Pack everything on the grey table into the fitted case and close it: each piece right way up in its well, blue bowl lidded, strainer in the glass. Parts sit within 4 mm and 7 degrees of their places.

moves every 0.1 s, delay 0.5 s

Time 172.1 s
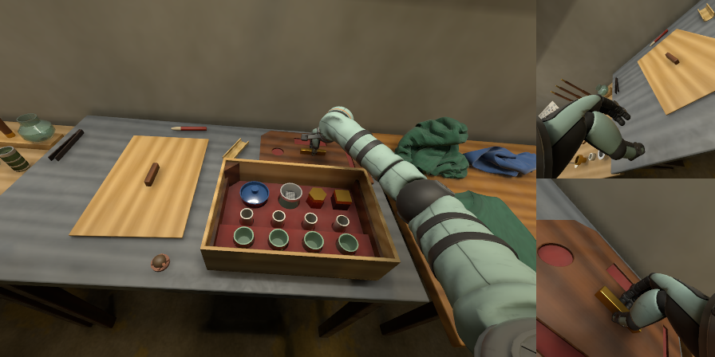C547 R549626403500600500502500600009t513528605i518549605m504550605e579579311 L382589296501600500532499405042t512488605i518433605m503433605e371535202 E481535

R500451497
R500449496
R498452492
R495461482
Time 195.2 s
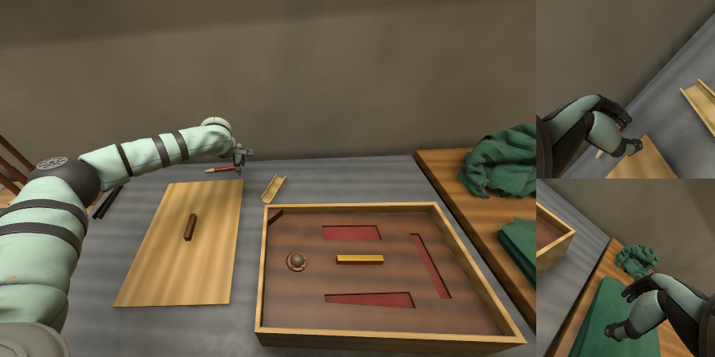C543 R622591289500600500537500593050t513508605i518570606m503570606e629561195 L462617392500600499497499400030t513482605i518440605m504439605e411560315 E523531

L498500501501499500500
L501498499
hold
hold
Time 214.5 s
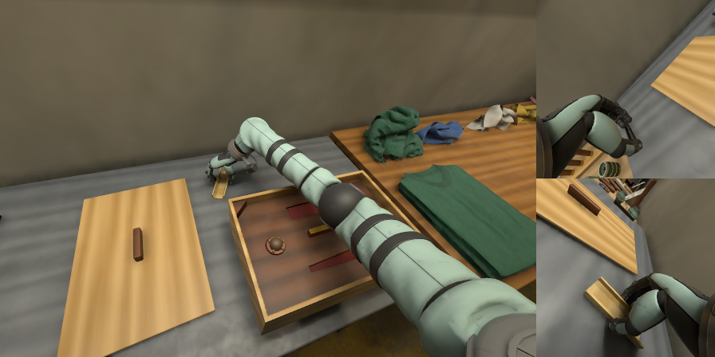C546 R474628370500600500400500505032t513517605i518561605m504561605e543582315 L379589290500600500536500407030t512482604i518439605m503439605e373536196 E478533

R526466486500513501500
R530466483499516501500
R534463481499518500500
R538462479499519500500
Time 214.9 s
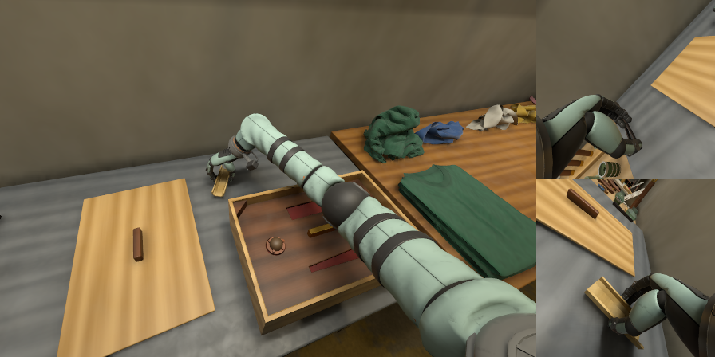C546 R476622369500600500400500508031t513517605i517561605m503561606e550582315 L380589290500600500536500407030t512482604i518439605m503439605e373536195 E478533

R542467476499522501500
R545475475499524500500
R549486473499526500500
R552494471499527500500
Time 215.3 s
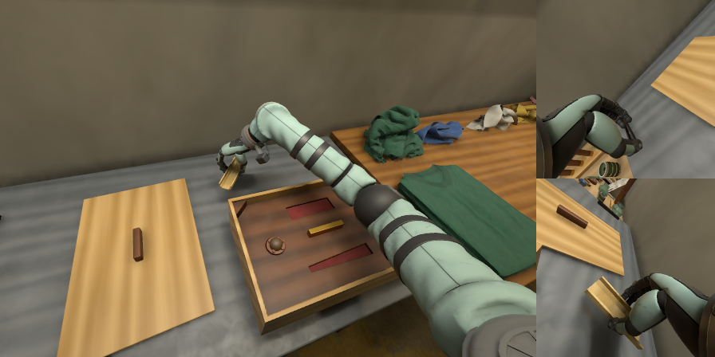C546 R487608363500600501404500529031t513517605i517561605m503561606e569581315 L379589290500600500536500407030t512482604i518439605m503439605e373536196 E478533

R552499471499528500500
R551503472499527500500
R544510476499523500500e534483472
R534518481499519500500t500514497i500491498
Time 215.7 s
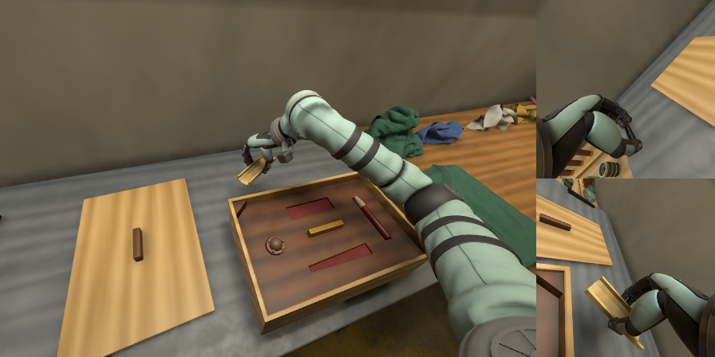C546 R506595353500600501420499560031t513517605i517561605m503561606e592574310 L379589290500600500536500407030t512482604i518439605m503439605e373536196 E478533

R522521488499512499500
R511519494499506499500
R504511497
hold
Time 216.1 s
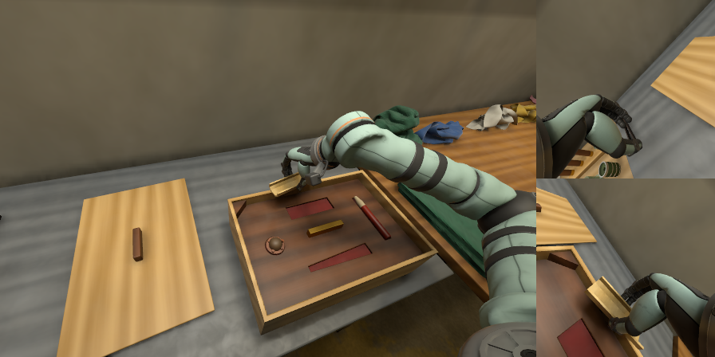C545 R528596341499600501451498587031t513517605i517561605m503561606e612565297 L379589290500600500536500407030t512482604i518439605m503439605e373536196 E478533

R501499499
hold
hold
hold
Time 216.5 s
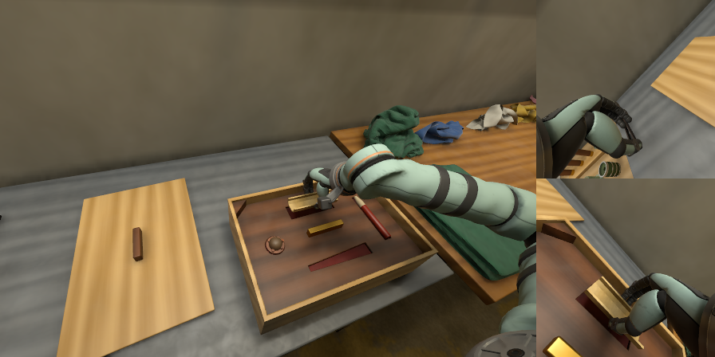C546 R536605336500600500465500594031t513517605i517561605m503561606e616565292 L379589291500600500536500407030t512482604i518439605m503439605e373536196 E478533

R499501501500499499500
R498503501500498498500
R499505501
R500505500
R501505499
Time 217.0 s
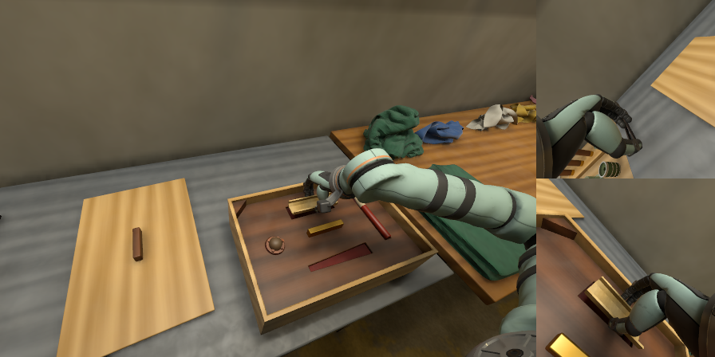C546 R536605336500600500465500594031t513517605i517561605m503561606e616565292 L379589290500600500536500407030t512482604i518439605m503439605e373536196 E478533

R501505499
hold
hold
hold
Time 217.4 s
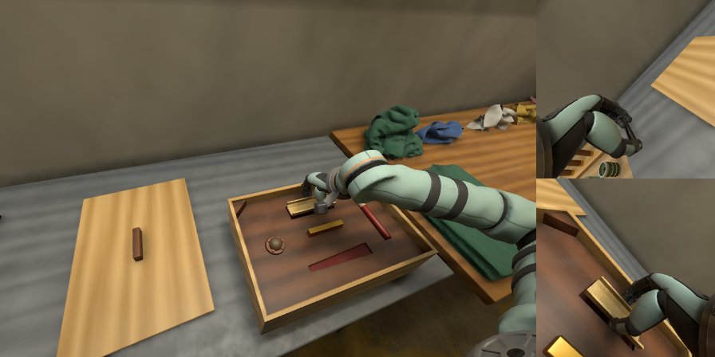C546 R536608337502600500464501593031t513517605i517561605m503561606e615567292 L379589290500600500536500407030t512482604i518439605m503439605e373536196 E478533

Rt500507499i500495499m500497499
Rt501500500i500499500m500499500
Rt500499500i500501500m500501500
Rt500499500i500502500m500502500
Rt500499500i500503500m500503500
Rt500498500i500503500m500503500
Rt500496500i500503500m500504500
Rt500497500
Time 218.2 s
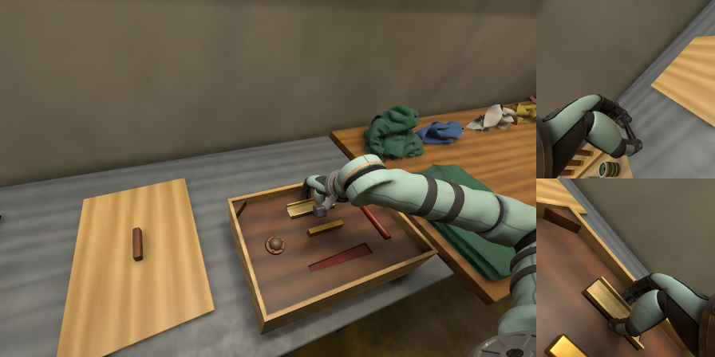C546 R536610337502600500464501593035t513515605i517562605m503562606e615568292 L379589290500600500536500407030t512482604i518439605m503439605e373536196 E478533

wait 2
R501492499t500498500i500502500m500503500
R501480500
R504472507t500499500m500501500
R510470517
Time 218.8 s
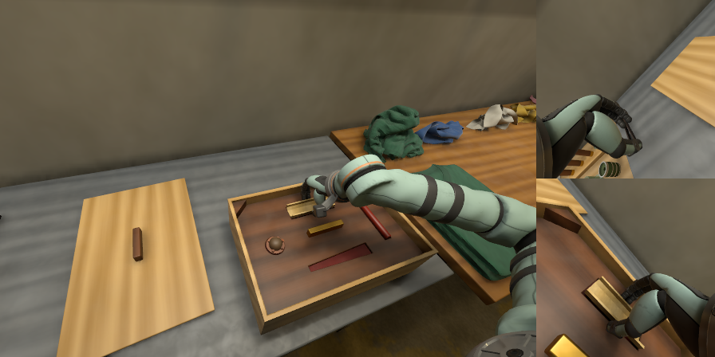C546 R536610337502600500464501593042t513512605i517566605m503567606e615568292 L379589290500600500536500407030t512482604i518439605m503439605e373536196 E478533

R515472527
R519474535500500501500
R519478533e499497502
R515485524
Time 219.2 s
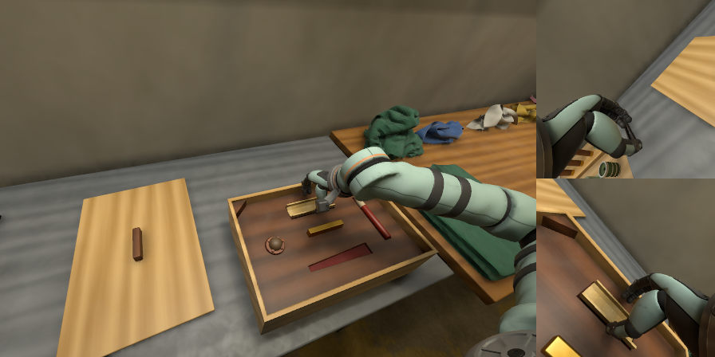C546 R536603339502600500464501593045t513510605i518568605m503569606e616563293 L379589290500600500536500407030t512482604i518439605m503439605e373536196 E478533

R509491514501500500500
R504495505
hold
hold
